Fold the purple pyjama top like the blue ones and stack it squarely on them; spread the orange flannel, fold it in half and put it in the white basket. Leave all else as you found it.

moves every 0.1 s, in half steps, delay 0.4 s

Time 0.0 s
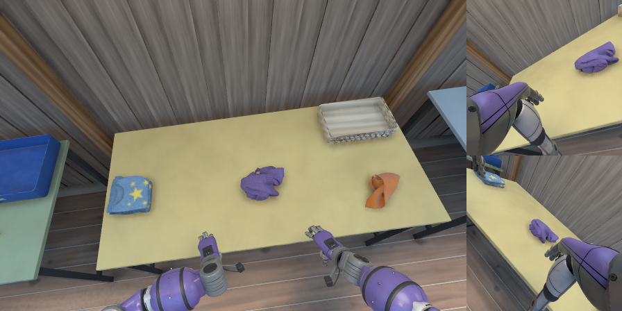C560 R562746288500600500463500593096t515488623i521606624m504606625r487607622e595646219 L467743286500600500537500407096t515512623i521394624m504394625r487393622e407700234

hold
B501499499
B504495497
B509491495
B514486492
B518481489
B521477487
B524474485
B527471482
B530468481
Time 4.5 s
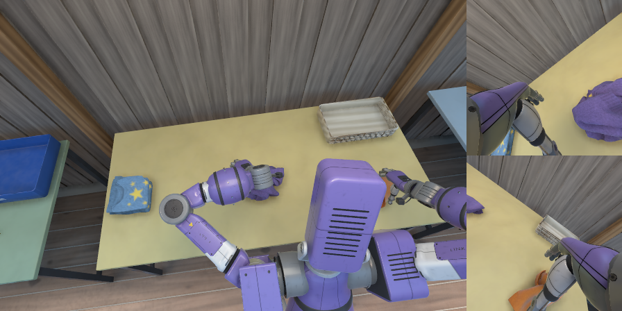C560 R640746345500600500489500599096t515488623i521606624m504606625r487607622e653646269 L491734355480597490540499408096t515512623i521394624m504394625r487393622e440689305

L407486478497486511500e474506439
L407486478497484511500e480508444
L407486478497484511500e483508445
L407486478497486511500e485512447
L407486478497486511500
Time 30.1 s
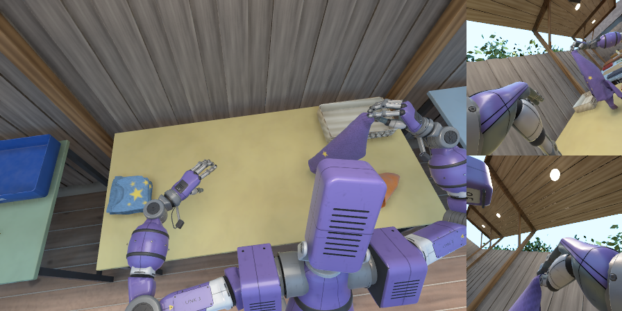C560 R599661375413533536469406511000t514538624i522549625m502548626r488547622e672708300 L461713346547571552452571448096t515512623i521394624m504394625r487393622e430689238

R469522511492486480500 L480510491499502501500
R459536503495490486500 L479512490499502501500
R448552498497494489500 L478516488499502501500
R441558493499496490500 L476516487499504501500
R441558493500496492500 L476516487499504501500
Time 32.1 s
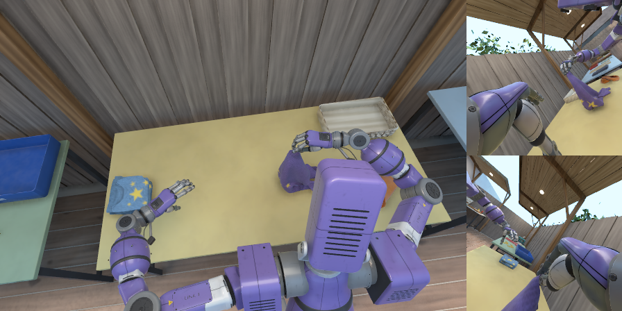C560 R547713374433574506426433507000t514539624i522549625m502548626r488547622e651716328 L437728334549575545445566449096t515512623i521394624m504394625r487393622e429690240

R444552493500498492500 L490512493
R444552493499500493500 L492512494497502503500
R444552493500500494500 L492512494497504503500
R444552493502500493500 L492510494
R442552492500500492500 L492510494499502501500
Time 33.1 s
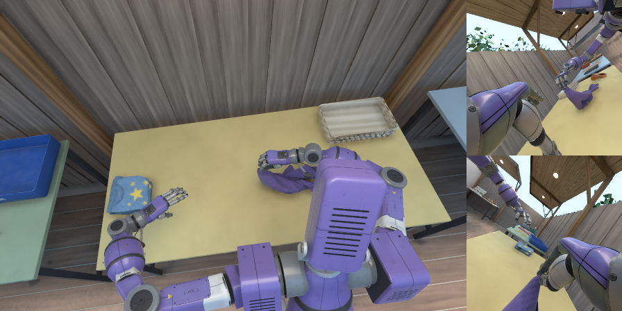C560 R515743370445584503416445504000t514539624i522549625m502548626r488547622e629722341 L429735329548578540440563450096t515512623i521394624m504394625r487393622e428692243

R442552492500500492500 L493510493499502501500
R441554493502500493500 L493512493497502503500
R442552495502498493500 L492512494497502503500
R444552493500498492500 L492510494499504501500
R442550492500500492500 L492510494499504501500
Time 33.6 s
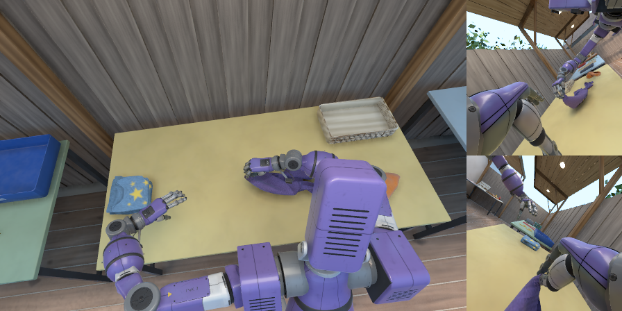C560 R500758369451587502413451504000t514539624i522549625m502548626r488547622e614725345 L427739327547580537437560451096t515512623i521394624m504394625r487393622e427693245

R444538493500500494500 L493510496
R448528495500500494500 L496506499
R448522495502502493500 L494506500
R452520493502502493500 L494506500
R472510497
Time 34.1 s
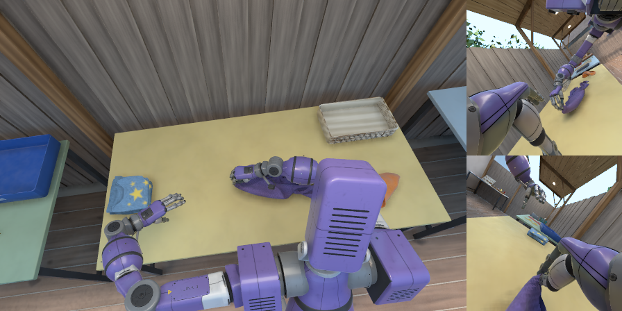C560 R484772367458591501409458503000t514539624i522549625m502548626r488547622e596729345 L425742325547581535435558452096t515512623i521394624m504394625r487393622e427694246

hold
hold
hold
R499500501
R497502500t505532484i497482491m503490494
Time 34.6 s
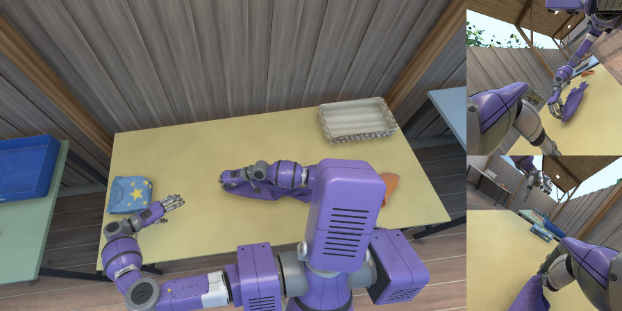C560 R472778365463593501407463503000t514539624i522549625m502548626r488547622e582730343 L423743325547581535435558452096t515512623i521394624m504394625r487393622e427695247

R494514500499498496500t503517492i499495497m502501498r499509501
R492522500499498493500t501490501i500519502m500520502r497525502
R493516498500500494500t501473500i500533501m501533500r499534500
Rt501468501i499528500m501528500r500526499
Rt501477500i499519498m502514498r502513498
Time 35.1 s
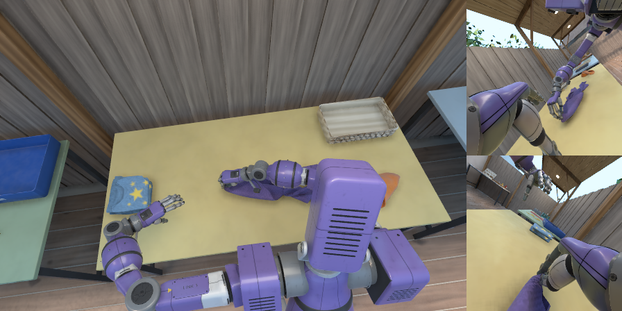C560 R472778365462593501407462503000t514539624i522549625m502548626r488547622e581730343 L424743325547581534435558452096t515512623i521394624m504394625r487393622e427695247

R501500501t500491500m501507499r502505499
hold
Rm500503500
Ri500500501r500501500
Rt500501500
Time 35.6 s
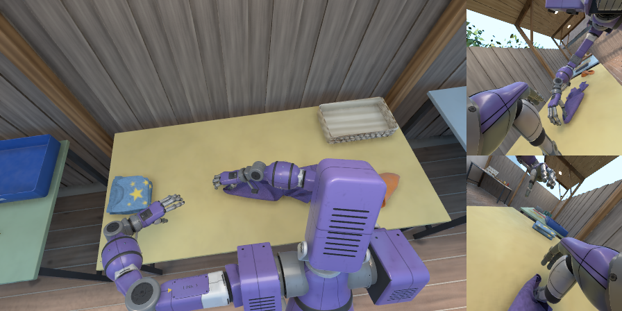C560 R471781365466594501406466503055t515511624i521582625m504580625r487581622e578731342 L424743325547581535435558452096t515512623i521394624m504394625r487393622e427695247

hold
Ri500499500
hold
hold
hold
Rt500499500
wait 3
R500478500
R503456500
R504448501
R504448499
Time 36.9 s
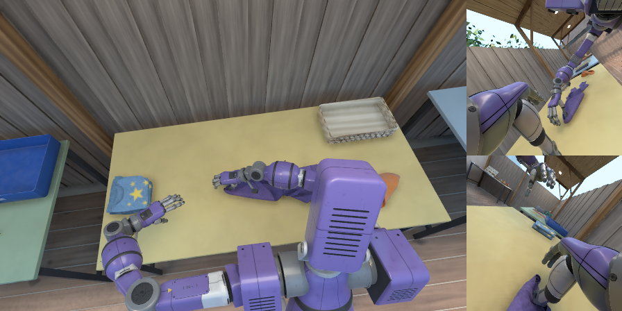C560 R471781365466594501406466503057t515511625i521583626m504583625r488583622e578731342 L424743325547581535435558452096t515512623i521394624m504394625r487393622e427695247

R503448500
R510450502
R537452504499502499500
R566458503500504497500
R582464504500506497500
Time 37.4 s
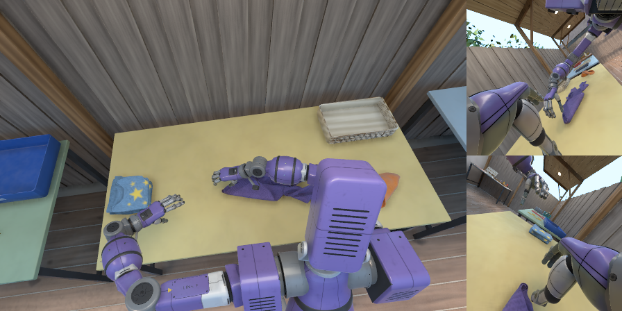C560 R472768365466594501406466503057t515511625i521583626m504583625r488583622e581722345 L424743325547581535435558452096t515512623i521394624m504394625r487393622e427695247

R583466503499506496500
R581464503499504496500e578454506
R581464503499504496500e574418501
R585464504499504496500e568408496
R585464504497506494500e571430487
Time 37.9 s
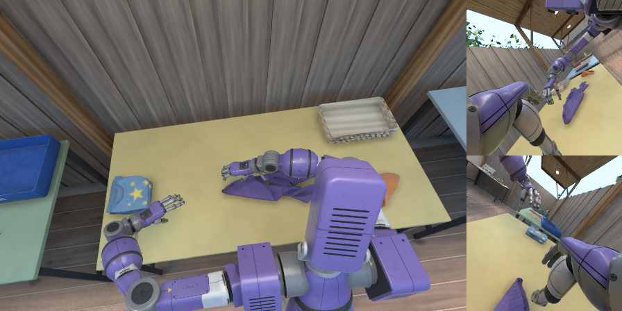C560 R489757366468595502406468507057t515511625i521583626m504583625r488584622e599712349 L424743325547581535435558452096t515512623i521394624m504394625r487393622e427695247

R582464504497506494500e570458483
R582464504499504496500
R582464504500504494500
R576466504500504494500
R548478501
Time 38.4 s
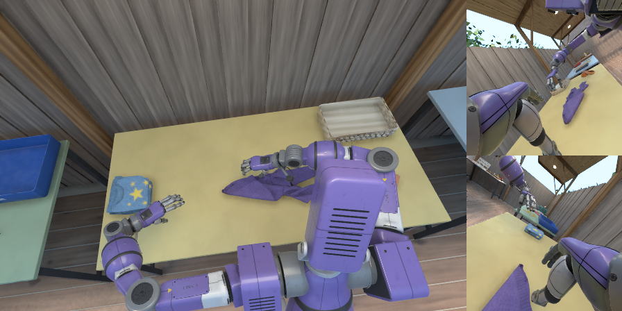C560 R511747367472596503405471512057t515510625i521583626m504583625r488584622e618694347 L424743325547581535435558452096t515512623i521394624m504394625r487393622e427695247

R516494499499500499500
hold
hold
R492510500497508506500t500502500i500498500m500497500r500497500e483450497
R487518501494518511500t500503500m500499500r500496500e461392488
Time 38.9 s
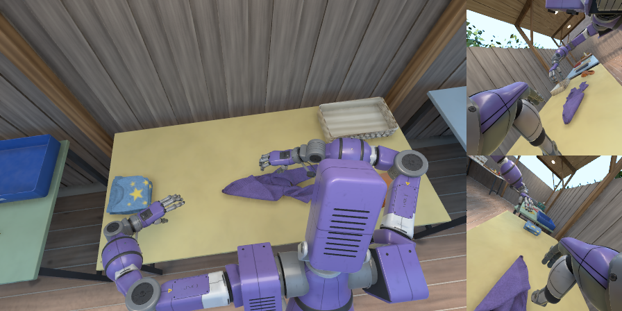C560 R526740368474597504405474514057t515510625i521583626m504583625r488584622e632691342 L424743325547581535435558452096t515512623i521394624m504394625r487393622e427695247

R489520508496524513500t500512499i500494500m500497500e445382483
R491520511497526511500t500501500i500499500m500499500
R493520510496526513500t500509499i500494499m500496500
R493522510496524513500t500496500i500501500m500499500e448462495
R491522508496524513500e456484501
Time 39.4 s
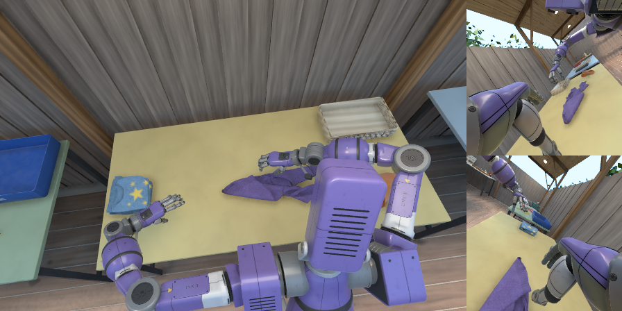C560 R524743368470595504408470523054t515512625i521581626m504581625r488581622e628680341 L424743325547581534435558452096t515512623i521394624m504394625r487393622e427695247

R489520505496524510500e460490502
R487520507492522500500t500498500e452486499
R484518507487522490500e438476493
R483516508486522486500e434472489
R483516508485524484500e431474486
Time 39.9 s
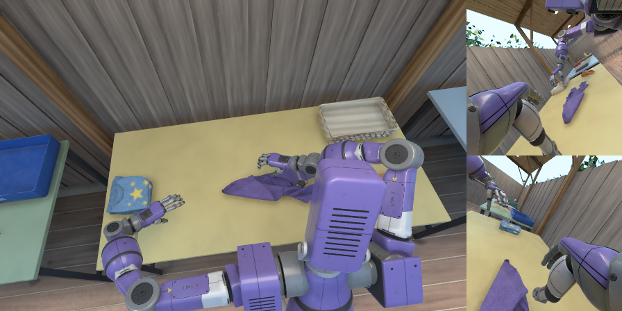C560 R521748371460591508420461545049t515515624i521579626m504579625r488580622e613665339 L424743325547581534435558452096t515512623i521394624m504394625r487393622e427695247

R486518508485524484500e434480483
R486518508485524484500e438486485
R486518508485522484500e442492486
R484516510486522486500e446496488
R486516508488522487500e454500489
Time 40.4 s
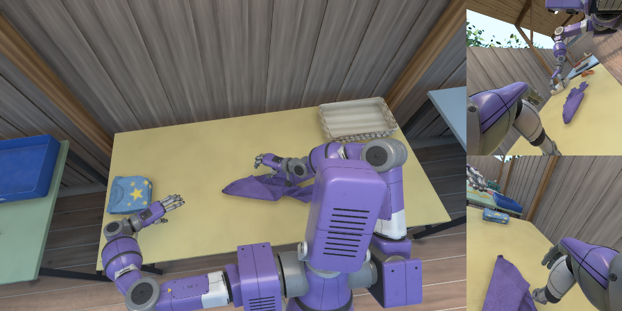C560 R518753373470595504429475565050t515514624i521579626m504579625r488580622e598660337 L424743325547581535434558452096t515512623i521394624m504394625r487393622e427695247

R486514508488522487500e455504491
R487516507488520487500e459506492
R487516507488518487500e463510494
R487514507488518487500e470514498
R486516508486522488500e483526511
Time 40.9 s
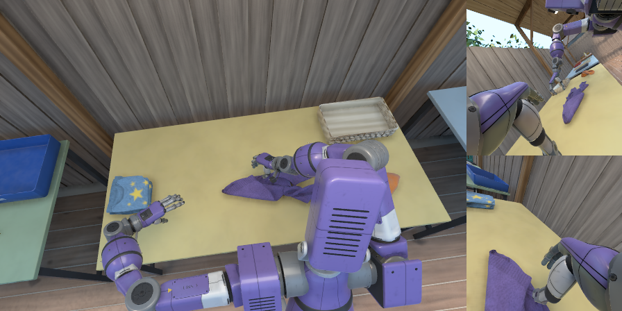C560 R514758375483598496442494581050t515514624i521579626m504579625r488580622e583658334 L424743325547581534434558452096t515512623i521394624m504394625r487393622e427695247

R486518508485522487500e500540525
R486520508483522486500e501550530
R486518508485524484500e497556528
R486518508486524486500e488556522
R484518510486522486500e483558517
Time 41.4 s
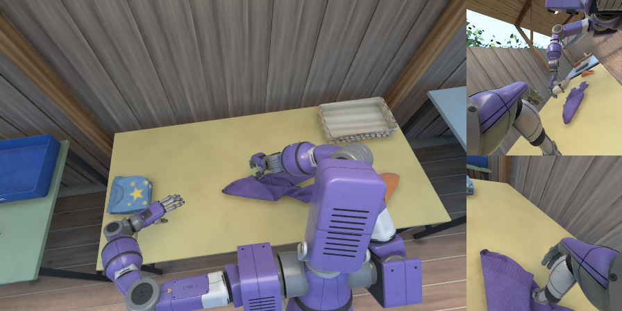C560 R511762377493599485458510590050t515514624i521579626m504579625r488580622e575662334 L424743325547581535434558452096t515512623i521394624m504394625r487393622e427695247

R484520510483522486500e476560512
R489522508485520487500e476560509
R494528503493512493500e487550510
R499534496500504497500e500536508
R501532496e504532510
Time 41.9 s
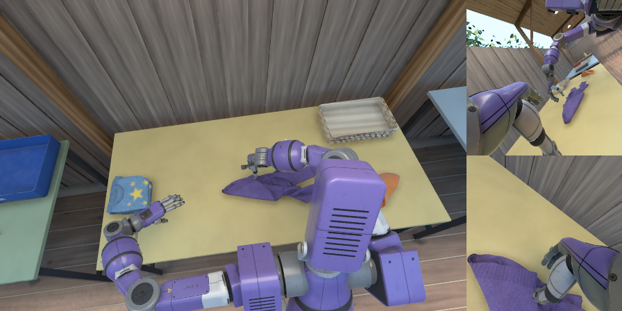C560 R507767378502596471481529594050t515514624i521579626m504579625r488580622e573677341 L424743325547581534434558452096t515512623i521394624m504394625r487393622e427695247

R500534497e507536510 Le500500500
R499536496e510536507
R500534494e508532506
Re507520504
R501506499
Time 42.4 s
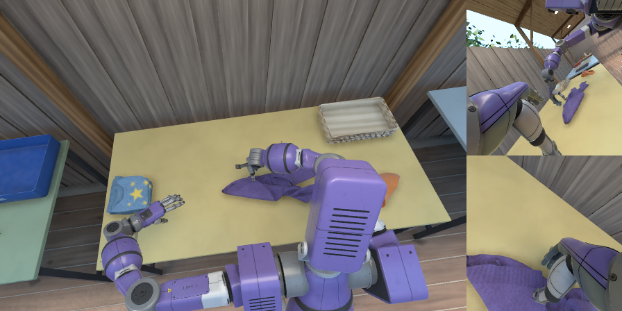C560 R506775378504594466490534593050t515514624i521579626m504579625r488580622e571689343 L424743325547581535434558452096t515512623i521394624m504394625r487393622e427695247

hold
hold
Rt500503500i500496500m500497500r500496500
Rt500505500i500495500m500495500r500495500
Ri500494500r500495500
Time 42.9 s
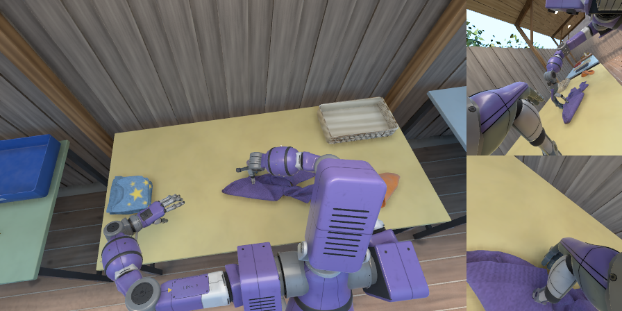C560 R507781377504594466490534593050t515514624i521579626m504579625r488580622e572696345 L424743325547581534435558452096t515512623i521394624m504394625r487393622e427695247

Rt500504500i500494500m500495500r500495500
Rt500504500i500494500m500495500r500494500
Ri500494500m500495500r500494500
Rt500504500i500494500m500495500r500494500
Rt500504500i500494500m500495500r500494500
Rt500504500i500494500m500495500r500494500
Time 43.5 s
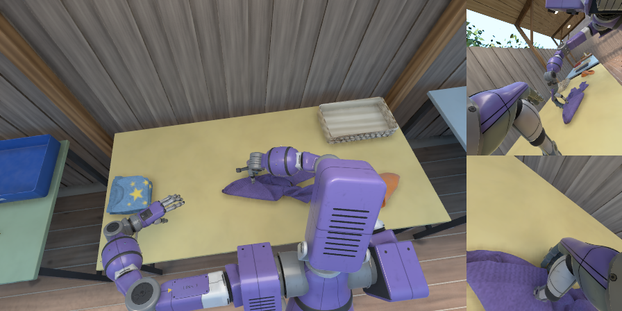C560 R507781377504594466490534593040t515519624i521573626m504574625r488574622e572696345 L424743325547581535435558452096t515512623i521394624m504394625r487393622e427695247

Rt500504500i500493500m500495500r500494500
Rt500504500i500493500m500495500r500494500
Rt500504500i500493499m500495500r500494500
Rt500505500i500493499m500495500r500494500
Rt500505500i500494500m500495500r500494500
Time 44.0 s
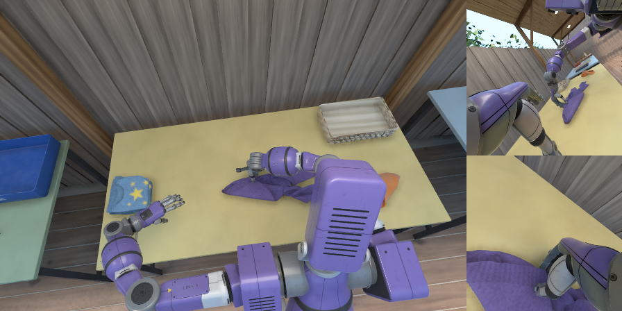C560 R507781377504594466490534593026t515524624i521564626m504566625r488565622e572696345 L424743325547581535435558452096t515512623i521394624m504394625r487393622e427695247

Rt500505500i500495500m500495500r500494500
Rt499505500i500495500m500495500r500494500
Rt499505500i500494499m500495500r500494499
Rt500506500m500495500r500495499
Rt500507500m500495500
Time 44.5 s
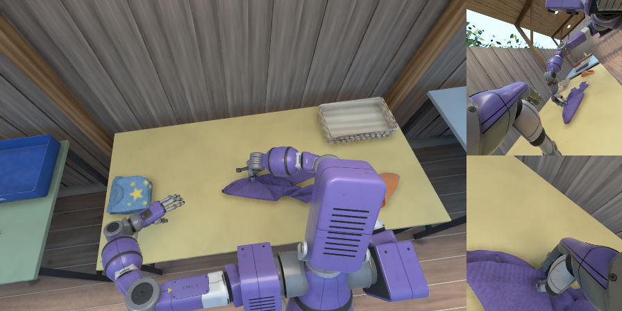C560 R507781377504594466490534593011t516530624i521554626m504559625r488556622e572696345 L424743325547581535435558452096t515512623i521394624m504394625r487393622e427695247

Rt501505499m500494500
Rt501507498m500499499
Rt502521493i499490496m500495497
Rt504533487i498483492m501492495
Rt505540481i497479489m501489494
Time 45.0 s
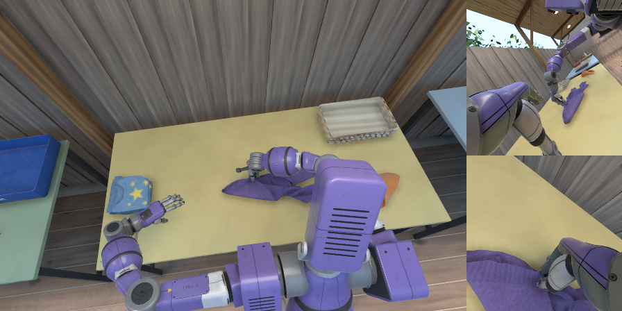C560 R507781377504594466490534593002t514533626i521549625m504552626r488547621e572696345 L424743325547581535435558452096t515512623i521394624m504394625r487393622e427695247

hold
hold
R497478491504496501500
R496456482510494502500e517468503
R496446479513494502500e521470505
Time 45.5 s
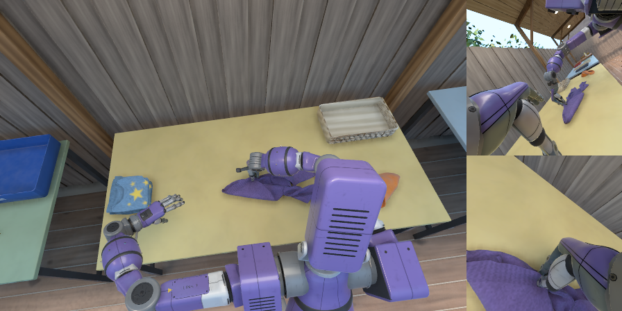C560 R507781377504594466490534593000t514535625i521549625m505551626r488547621e572696345 L424743325547581535435558452096t515512623i521394624m504394625r487393622e427695247

R496446476516492502500e527474505
R494456465517484503500e528484506
R491464453518478507500e531496509
R490468446518474507500e530498508
R490468446520474506500
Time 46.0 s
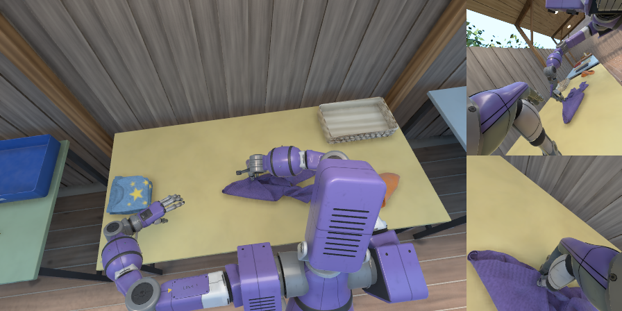C560 R506772374504596474485527595000t515536625i521549625m505551626r488547621e575691345 L424743325547581534435558452096t515512623i521394624m504394625r487393622e427695247

R490470443520474506500
R491474445518474507500
R492490449517472509500
R497510453515472510500
R499522453513472510500e510510504
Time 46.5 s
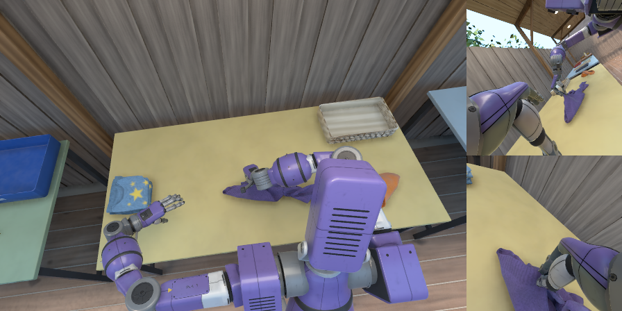C560 R503762362502600493464507593000t515536625i521550625m505551626r488547621e583687347 L424743325547581535435558452096t515512623i521394624m504394625r487393622e427695247

R498522455511472512500e510510504
R498522455513472510500
R499522453513472510500
R501522455514470512500
R499522456512472513500e518544510
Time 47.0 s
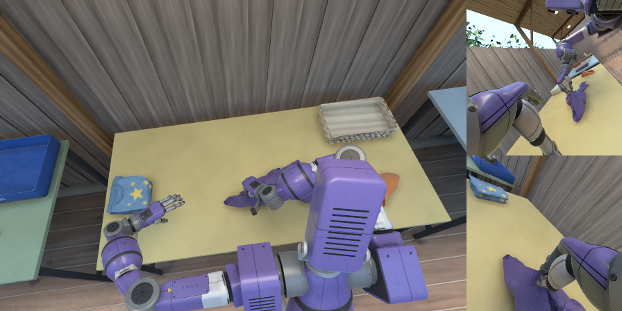C560 R501762349493599508442490580000t515536625i521550625m505551626r488547621e585685347 L424743325547581535435558452096t515512623i521394624m504394625r487393622e427695247

R499524462510478510500e521562510
R498526472507486510500e521572507
R498530477507488510500e523576503
R499528479505490509500e523570500
R500516486503494506500e516544499
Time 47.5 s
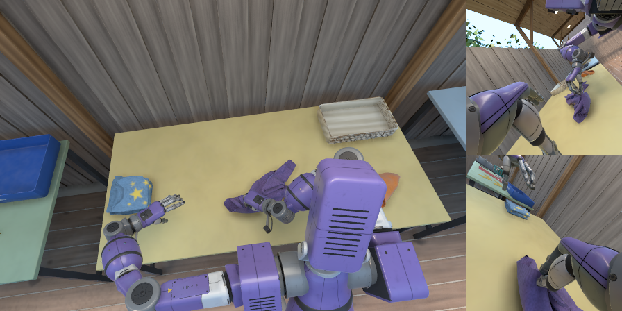C560 R501768337480597516425474560000t515536625i521550625m505551626r488547621e588693349 L424743325547581535435558452096t515512623i521394624m504394625r487393622e427695247

R500506494e506514500
hold
hold
hold
hold
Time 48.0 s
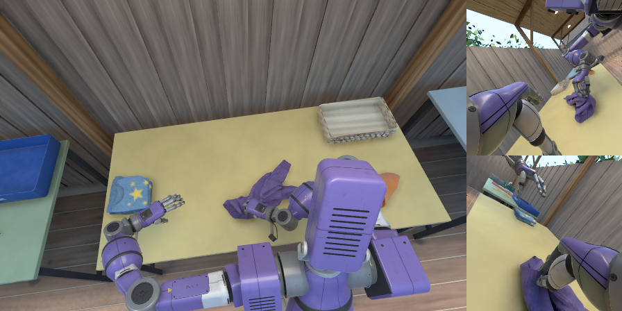C560 R500774332471594519422466552000t515536625i521550625m505551626r488547621e593711349 L424743325547581534435558452096t515512623i521394624m504394625r487393622e427695247

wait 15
Lm500502500
Li498500500m500519499r500511501
Li496500500m500544485r500542494
Li495500500m501556462r502564467
Li496500500m502543456r503553447
Lm502519468
Lr501503475
Lm501501494r500500492
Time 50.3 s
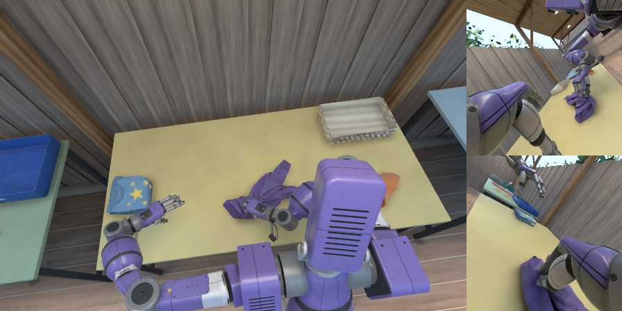C560 R500774332471594519422466552000t515536625i521549625m505551626r488547621e593711349 L424743325547581535435558452093t515512623i519394624m504415623r487408622e427695247

Lm500500495r500499496
hold
hold
hold
hold
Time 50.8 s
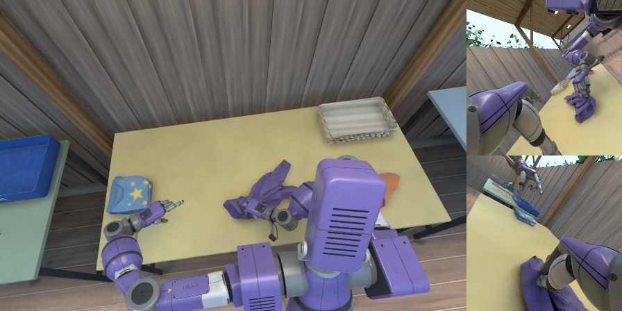C560 R500774332471594519422466552000t515536625i521549625m505551626r488547621e593711349 L424743325547581535435558452072t515512623i515395624m506456578r490460568e427695247

hold
L520512506500504500500t500495502i500510502
L538524513500510500500t500489502i500516502
L545530515500512500500t500489501i500516501
L545530515500512500500t500488500i500511500
L545530515500512500500t500490500i500510500
L545530515500512500500t500489500i500512500
